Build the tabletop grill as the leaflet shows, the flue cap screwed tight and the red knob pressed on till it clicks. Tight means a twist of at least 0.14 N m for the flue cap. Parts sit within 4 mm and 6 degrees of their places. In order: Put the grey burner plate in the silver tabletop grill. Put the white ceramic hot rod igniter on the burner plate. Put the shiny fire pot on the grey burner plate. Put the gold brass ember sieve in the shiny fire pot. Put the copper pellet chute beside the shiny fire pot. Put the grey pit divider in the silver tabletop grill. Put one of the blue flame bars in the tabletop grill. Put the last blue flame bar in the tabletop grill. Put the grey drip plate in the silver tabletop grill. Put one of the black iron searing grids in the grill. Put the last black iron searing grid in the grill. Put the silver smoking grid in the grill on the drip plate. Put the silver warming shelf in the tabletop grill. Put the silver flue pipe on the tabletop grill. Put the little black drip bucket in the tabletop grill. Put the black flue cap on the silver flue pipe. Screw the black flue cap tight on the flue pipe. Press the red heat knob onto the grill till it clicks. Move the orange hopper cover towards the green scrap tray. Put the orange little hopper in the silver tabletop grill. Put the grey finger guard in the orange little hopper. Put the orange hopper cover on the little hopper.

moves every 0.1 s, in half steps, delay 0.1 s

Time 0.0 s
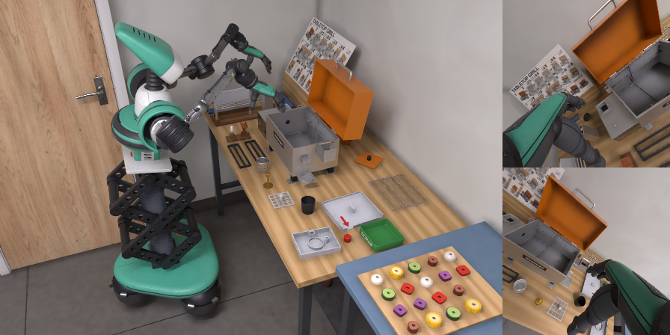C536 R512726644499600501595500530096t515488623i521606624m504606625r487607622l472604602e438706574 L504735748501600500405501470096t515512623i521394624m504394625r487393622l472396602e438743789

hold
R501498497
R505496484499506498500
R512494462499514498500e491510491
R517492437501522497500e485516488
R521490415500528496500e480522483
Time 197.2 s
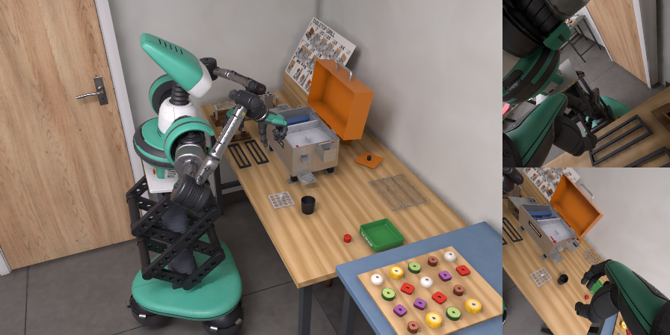C536 R517724588500600500579500561034t515522625i524571625m507571625r490540566l479539559e453732530 L477790710499600500594500533035t515478624i524428626m506428625r490460566l478461560e445741774

L496588500e496532500
L498572501
L500552500
L500526500
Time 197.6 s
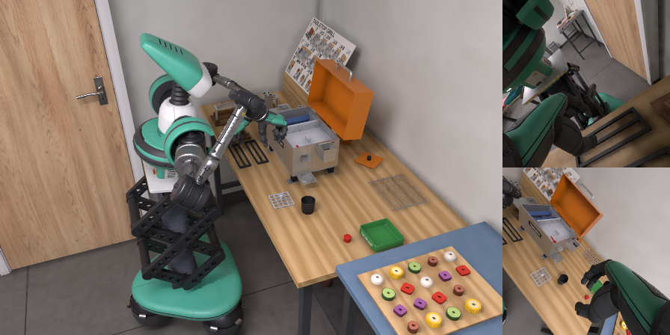C536 R517724588500600500579500561034t515522625i524571625m507571625r490540566l479539559e453732530 L477804711500600500594500534035t515478624i524428626m506428625r490460566l478461560e445746774

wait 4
L500500500
hold
hold
hold
L501522502500502500500
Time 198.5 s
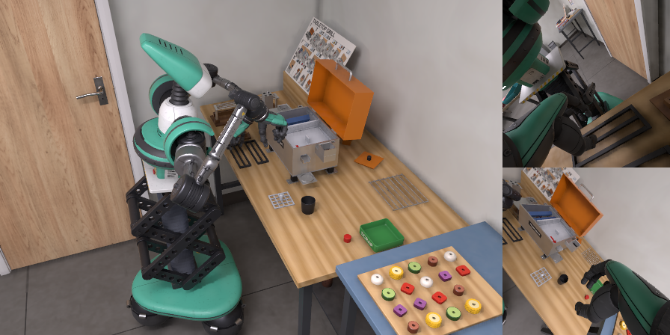C536 R517724588500600500579500561034t515522625i524571625m507571625r490540566l479539559e453732530 L477807710500600500594500534035t515478624i524428626m506428625r490460566l478461560e445748773

L503544501
L503550501500502500500
L502542499
L500536500
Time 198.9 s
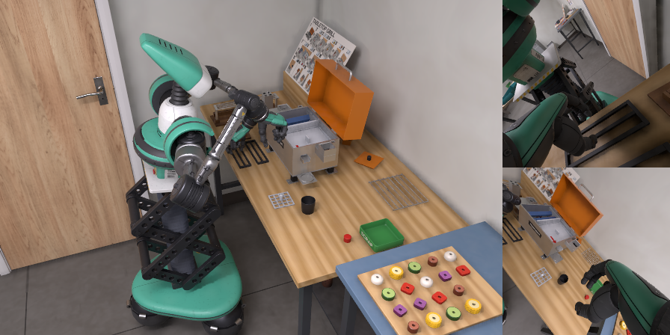C536 R517724588500600500579500561034t515522625i524571625m507571625r490540566l479539559e453732530 L478815711500600500595500533035t515478624i524428626m506428625r490460566l478461560e446751772

L498532501
L498520501
hold
Li500499500
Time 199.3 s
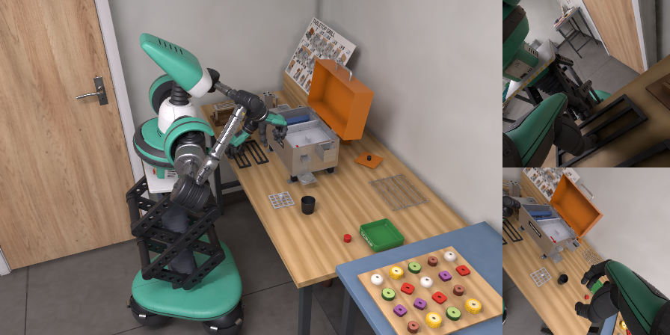C536 R517724588500600500579500561034t515522625i524571625m507571625r490540566l479539559e453732530 L477819711500600500595500533035t515478624i524429626m506428625r490460566l478461560e446753772

hold
L500506500t500497500i500504500m500503500
L500504500t500495500i500506500m500505500
L500502500m500505500
Lt500499500i499508499m500505500
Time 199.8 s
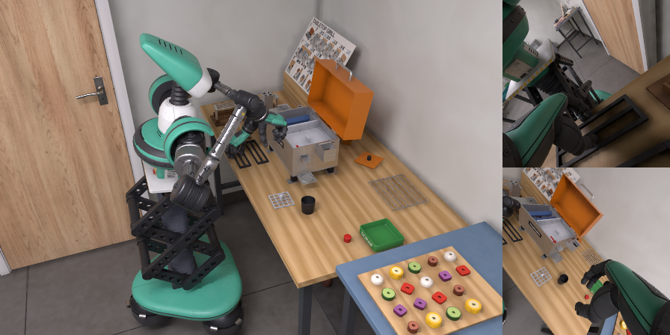C536 R517724588500600500579500561034t515522625i524571625m507571625r490540566l479539559e453732530 L477819711500600500595500533031t515477625i524430626m506431625r490460566l478461560e446753772

Li499505500m500501500
Lt501489497i499506498m500505498r500500499l501500499
Lt502478494i498510497m500509496r500500497l501500497
Lt503469490i498514495m499513495
Lt503471490r500500497
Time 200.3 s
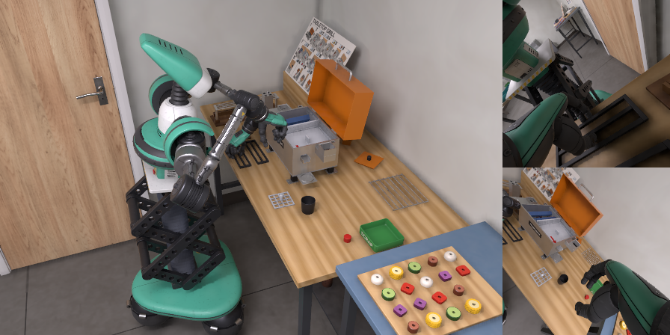C536 R517724588500600500579500561034t515522625i524571625m507571625r490540566l479539559e453732530 L477819711500600500595500533026t515475624i524434625m507434625r490460564l479461558e446753772

Li498515495m499513495r500500497l500500498
Ll501500498
Lr500500497l501499498
Lr500500497l500499498
L500498500
L500486500r500499498l500500498e503488501
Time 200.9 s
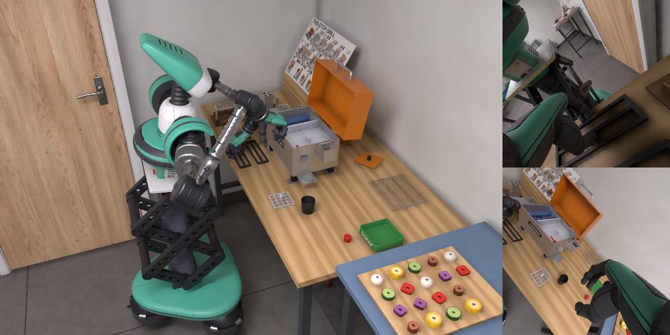C536 R517724588500600500579500561034t515522625i524571625m507571625r490540566l479539559e453732530 L478819711500600500595500532026t515474624i524434625m506434625r490460559l479460554e446753772

L500474500
L500476500r500499498l500499498
L500486500
hold
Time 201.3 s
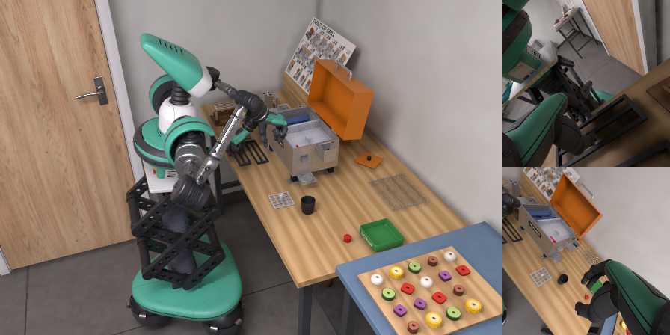C536 R517724588500600500579500561034t515522625i524571625m507571625r490540566l479539559e453732530 L478816711500600500595500533026t515474624i523434625m506434625r490459557l479459552e446751772

Lt502472491r499498499l500499499
hold
hold
L499478498
